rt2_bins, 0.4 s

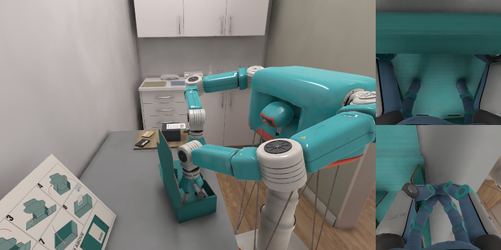R 408 -125 858, 1 0 -100, -75 66 -1, 2, tips 0 -7 122, 7 0 123, 0 8 121, -9 0 121. L 489 71 815, 0 0 -100, 65 76 0, 86, tips 0 50 123, 49 0 123, 0 -49 123, -48 0 123. Base. Camera 647 620 1374, -24 -89 -40, -96 27 -1

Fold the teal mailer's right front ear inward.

0 166 137 127 128 128 128 255 128 128 128 128 128 128 128 128 128 128 128 128 128 128 128 128 128 128 83 128 128 128 128 128 128 128 128 128 128 128 128 128 128 128
